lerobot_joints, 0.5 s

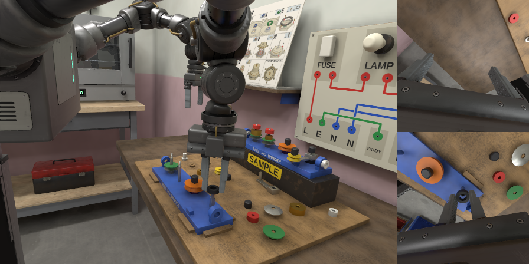R joints 112 38 -119 123 -68 7 -71, 444 -265 82, -1 0 -100, 89 -46 -1, 25. L joints 124 28 -127 99 -66 27 117, 546 261 175, 0 0 -100, -64 -77 0, 110. Torso joints 717. Camera 271 -692 316, 29 92 -26, 96 -29 5
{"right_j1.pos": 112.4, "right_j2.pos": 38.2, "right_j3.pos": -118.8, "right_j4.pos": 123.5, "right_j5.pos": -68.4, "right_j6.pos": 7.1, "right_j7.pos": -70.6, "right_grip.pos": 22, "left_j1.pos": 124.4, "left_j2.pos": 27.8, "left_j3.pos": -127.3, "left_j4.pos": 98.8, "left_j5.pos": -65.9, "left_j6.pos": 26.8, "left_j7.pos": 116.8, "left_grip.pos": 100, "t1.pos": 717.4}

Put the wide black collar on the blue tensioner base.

{"right_j1.pos": 108.5, "right_j2.pos": 38.0, "right_j3.pos": -119.7, "right_j4.pos": 122.9, "right_j5.pos": -67.1, "right_j6.pos": 2.5, "right_j7.pos": -71.0, "right_grip.pos": 0, "left_j1.pos": 124.4, "left_j2.pos": 27.8, "left_j3.pos": -127.3, "left_j4.pos": 98.9, "left_j5.pos": -65.9, "left_j6.pos": 26.8, "left_j7.pos": 116.8, "left_grip.pos": 100, "t1.pos": 717.4}
